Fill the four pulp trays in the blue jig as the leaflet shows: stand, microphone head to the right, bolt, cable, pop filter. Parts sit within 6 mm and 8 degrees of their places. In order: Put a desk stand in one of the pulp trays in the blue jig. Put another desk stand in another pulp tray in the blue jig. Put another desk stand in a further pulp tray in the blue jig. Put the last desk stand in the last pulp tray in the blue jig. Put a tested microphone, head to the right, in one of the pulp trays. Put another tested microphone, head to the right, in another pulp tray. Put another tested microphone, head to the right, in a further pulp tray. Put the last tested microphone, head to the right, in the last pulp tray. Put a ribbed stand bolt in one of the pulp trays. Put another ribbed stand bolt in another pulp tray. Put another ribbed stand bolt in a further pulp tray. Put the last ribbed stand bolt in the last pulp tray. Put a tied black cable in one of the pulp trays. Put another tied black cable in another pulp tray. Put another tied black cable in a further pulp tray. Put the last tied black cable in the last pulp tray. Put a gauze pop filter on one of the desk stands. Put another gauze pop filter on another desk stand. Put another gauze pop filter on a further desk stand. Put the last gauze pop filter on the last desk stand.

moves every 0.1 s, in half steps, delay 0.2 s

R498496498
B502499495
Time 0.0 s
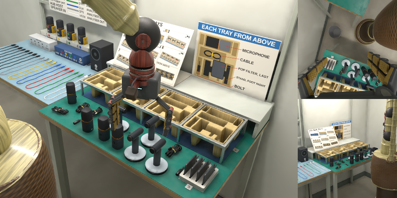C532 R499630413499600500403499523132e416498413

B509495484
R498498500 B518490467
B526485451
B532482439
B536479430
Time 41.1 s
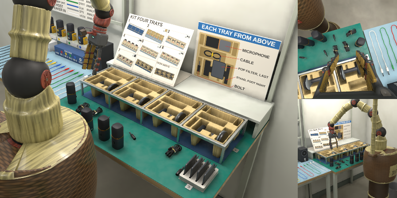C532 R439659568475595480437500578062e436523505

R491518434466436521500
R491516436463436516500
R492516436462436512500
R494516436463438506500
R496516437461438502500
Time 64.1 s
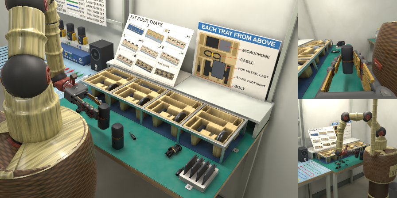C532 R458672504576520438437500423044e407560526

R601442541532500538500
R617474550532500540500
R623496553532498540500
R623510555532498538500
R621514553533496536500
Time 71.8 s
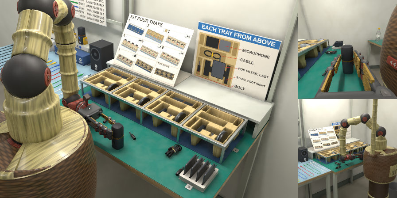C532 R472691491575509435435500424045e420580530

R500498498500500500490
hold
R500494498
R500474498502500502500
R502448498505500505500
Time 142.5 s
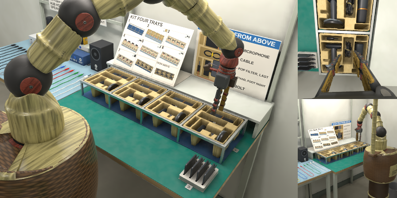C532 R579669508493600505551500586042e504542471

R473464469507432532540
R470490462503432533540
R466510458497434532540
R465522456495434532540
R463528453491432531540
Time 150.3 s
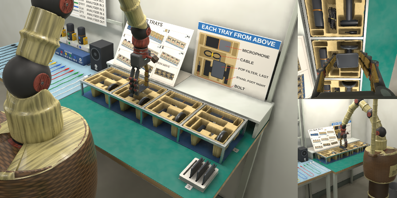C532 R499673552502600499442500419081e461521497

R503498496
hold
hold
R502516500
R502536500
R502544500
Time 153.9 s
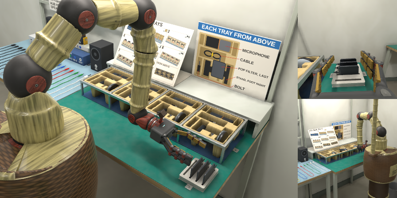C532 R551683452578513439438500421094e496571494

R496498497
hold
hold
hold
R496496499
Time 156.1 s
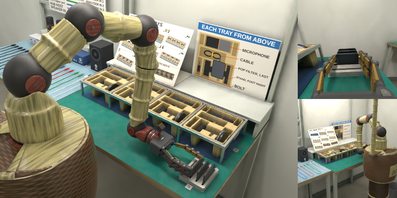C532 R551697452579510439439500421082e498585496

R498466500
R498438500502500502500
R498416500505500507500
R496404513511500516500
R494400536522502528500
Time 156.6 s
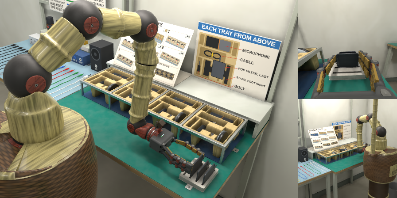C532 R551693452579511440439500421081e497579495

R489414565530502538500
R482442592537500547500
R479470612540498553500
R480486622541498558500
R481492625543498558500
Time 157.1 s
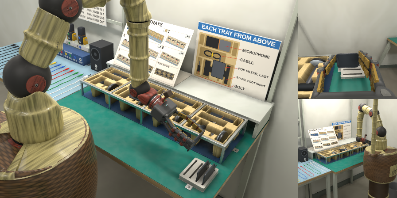C532 R549671463572542445439500421081e483539488

R481492623543496556500
R483490615542496552500
R484490605537496547500
R486494595534498542500
R487496591532498542500
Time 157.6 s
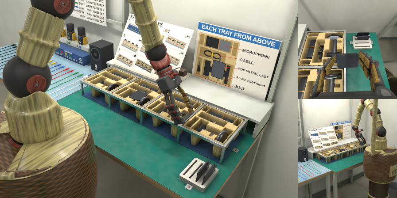C532 R544669490545582465440499420081e474519481

R485500591534498542500
R485506587532498540500
R490522559524498528500
R493532531514498514500
R494526509
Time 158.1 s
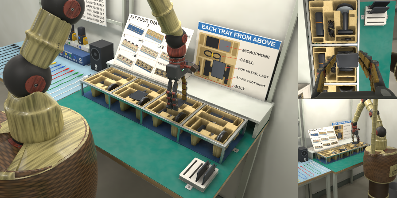C532 R540669516508599493441499419081e479519480

hold
R498498500500500500500
hold
hold
R500504500505500509500
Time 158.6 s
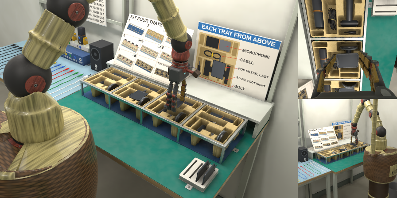C532 R539673520502600499442501419081e483523481

R502512500511500516500
R504522499515500521500
R504524499517500521500
R502526498513500516500
R500522500507500507513
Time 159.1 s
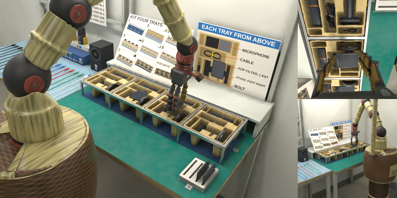C532 R539676521493600505442500419081e488526480

R496514499
hold
hold
R496496499502500500500
hold
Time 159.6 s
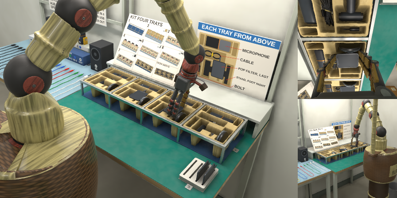C532 R540681521485598510442500419081e493531479

R498496500500500500500
hold
R498492500
R498472500497500495500
R499448494494500489500
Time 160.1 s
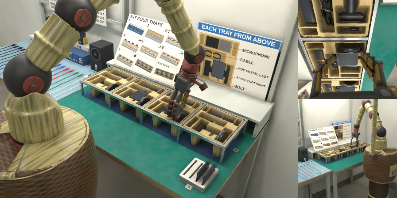C532 R540681521485598511442500419094e493531479

R503430470482500475500
R505432444472502463500
R512458431469502456500
R514494427470502459500
R517518426470502462500
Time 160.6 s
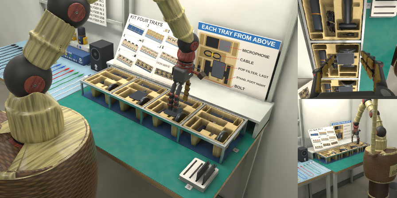C532 R541670515501600500442500419094e483520477

R517522426470502462500
R515520423470502462500
R513520421470502461500
R515524409467502456500
R518530395460502449500
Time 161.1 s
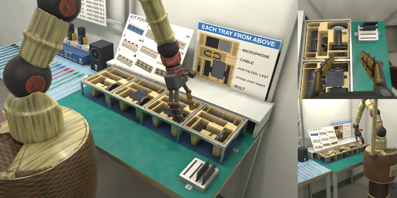C532 R545671498530593478441500419094e478520479

R523532384457502442500
R526534383456502438500
R524532380456502438500
R522532382455502440500
R517526399460500449500
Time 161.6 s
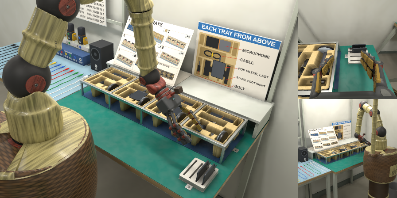C532 R551679470565556450439500421094e485539487

R509520422470500461500
R502510454482500475500
R498504477
R497498493497500495500
R496496499
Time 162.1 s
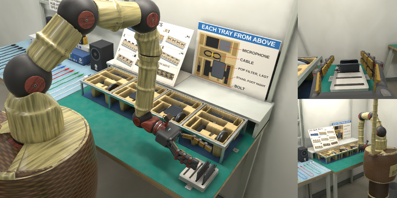C532 R556685449578514440439500421094e499572489

hold
R498512498
R499536496
R498552498
R498552500500500500482
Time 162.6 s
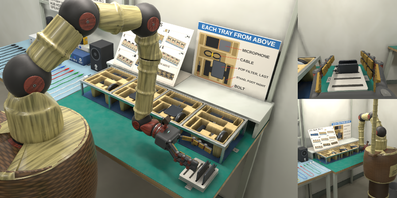C532 R556686448579511439439500421094e499574489

R498536500
hold
hold
Re488504496
R498498500
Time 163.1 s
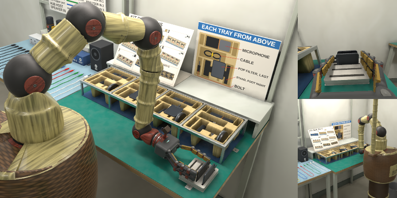C532 R556697448579510439439500421092e501585490

hold
hold
R498498500500500500492
R498484500
R498460500
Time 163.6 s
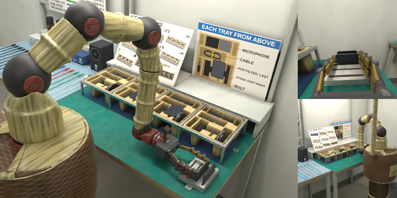C532 R556697448579510439439500421081e501585490

R498428500503500505500
R498404502509500510500
R508396513517500521500
R519404534528500537500
R532430554536500549500
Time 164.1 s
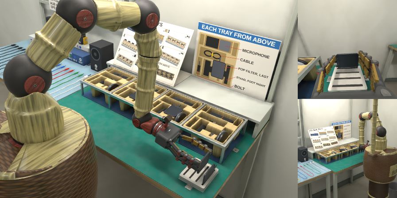C532 R556682448578517440439500420081e498570487

R537466569541500556500
R542492576543498560500
R546502579545496560500
R542498574544496554500
R534498562537496543500
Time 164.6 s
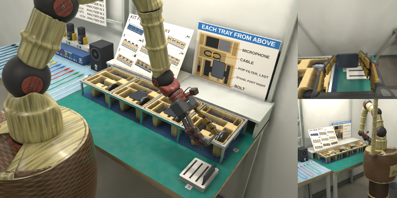C532 R563672460563560451439499421081e487532475

R528498553531496536500
R527498547527498533500
R527498547525498533500
R527500545525498533500
R525502545527498533500
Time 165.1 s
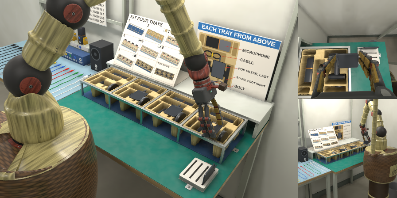C532 R572673477531592476441499420081e492525467

R523500544527498533500
R519500542525498531500
R515498533518498523500
R507498519510498512500
hold
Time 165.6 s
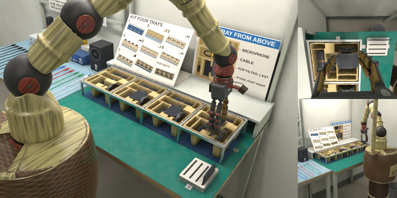C532 R578673488505600496442499419081e501531464

hold
R496496499
hold
R498500500
R497514504
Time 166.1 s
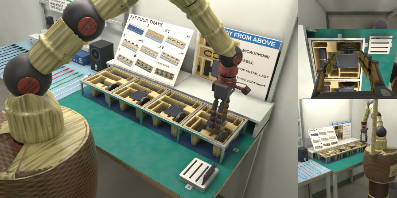C532 R579673489502600499442500418081e503533464

R497530508
R497540508
R499534506502500500513
R498520502
R498504500500500498500
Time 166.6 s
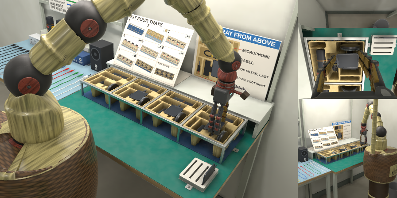C532 R579680490501600498442499418081e506537465

hold
hold
hold
hold
hold
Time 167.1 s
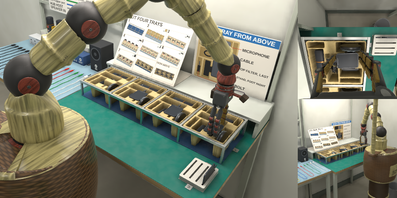C532 R579682491501600499442500418091e507539466

R496492499
R496472499499500496500
R497448495493502491500
R491432480484502477500
R482434461473502465500
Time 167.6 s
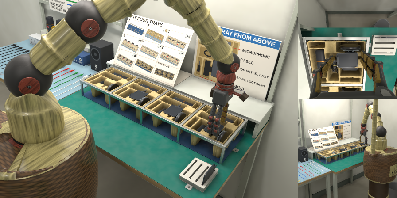C532 R579681490502600499442500418094e506538465

R476456451470502461500
R476488449472502461500
R478514450471502465500
R478524448471502465500
R477524443470502462500
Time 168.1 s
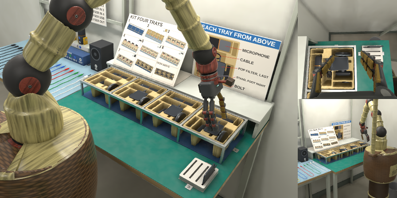C532 R576669481529593479441500419094e493524467

R472526438468502458500
R468526434467502454500
R466532423460502447500
R464536415455502442500
R462538413454502437500
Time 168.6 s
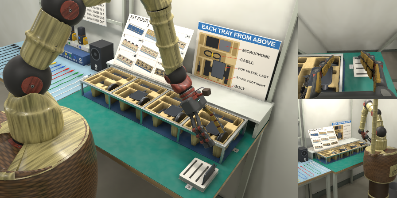C532 R570676466556571457440500420094e491532474

R465532419457502440500
R468526434465502454500
R475516453475502467500
R484506475487500482500
hold
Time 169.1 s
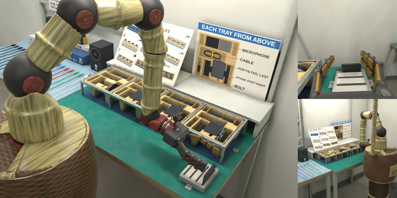C532 R563684447578520440439500421094e501566483

hold
hold
R500520500
R500544500
R498556498
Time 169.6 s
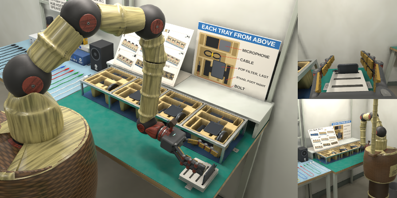C532 R561686444579511440439500421094e503573484

R498548500500500500482
R496528499
R496508499500500500500
R496496499
hold
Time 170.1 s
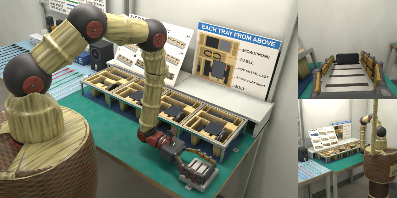C532 R561697444579510439439500421094e505585485

hold
hold
hold
hold
R498496500500500500492
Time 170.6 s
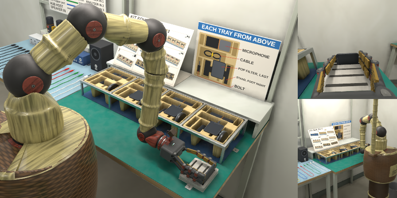C532 R561697444579510439439500421081e505585485

R498492500
R498474500
R498450500
R496422501503500505500
R493402505509500510500
R477394527513500516500
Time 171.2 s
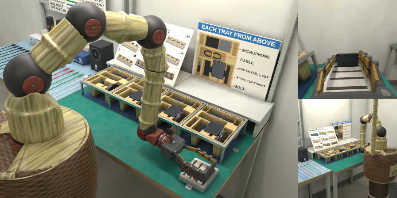C532 R561693444579511439439500421081e504580485

R459404552518500523500
R438434581518500525500
R427468599518500525500
R421490608518500525500
R423496611518500525500
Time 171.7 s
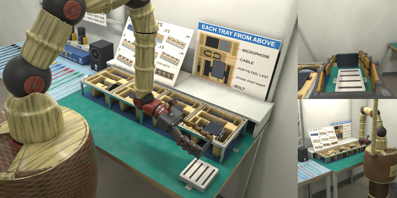C532 R556672451577528442440501420081e489546485

R421496608520500526500
R419496608520500526500
R417496608520500526500
R419496610518498525500
R421498610518498525500
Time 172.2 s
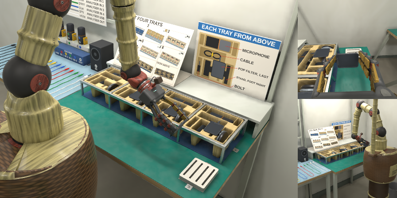C532 R534669480568553449440500420081e469531494

R421498608520498528500
R421496608520500528500
R421496608520500526500
R421496608520498526500
R421496608520498528500
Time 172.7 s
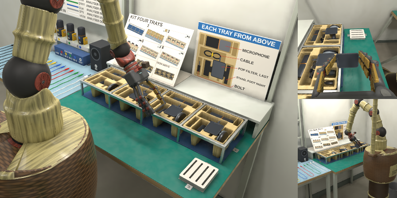C532 R514669508555573460440500420081e454523497

R421496608520498528500
R421496608520500528500
R419496608520498526500
R419496608520498526500
R419496608520498526500
